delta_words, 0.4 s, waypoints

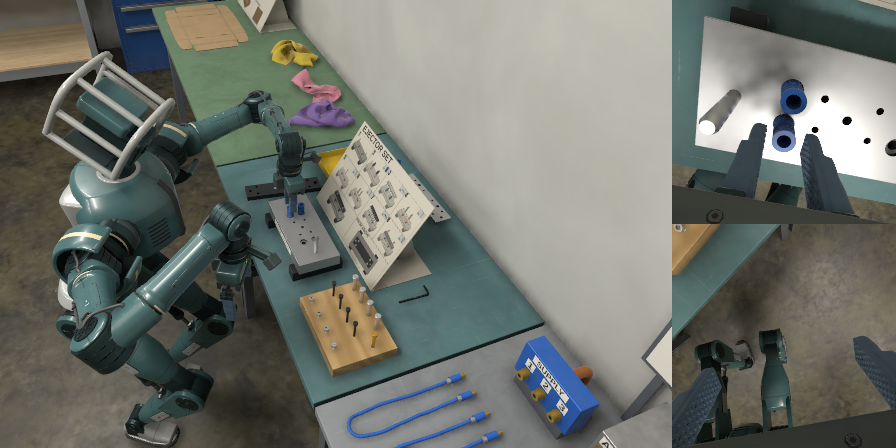R -163 893 733, 0 100 0, -13 0 -99, 110. L -83 1026 1175, 0 100 0, 38 0 -92, 30. Base. Camera 1140, 3 68 73, 100 -5 0

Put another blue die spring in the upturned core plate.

R right 0 L left 1 up 82 near 1 tipaway 0 open 9 B500500500
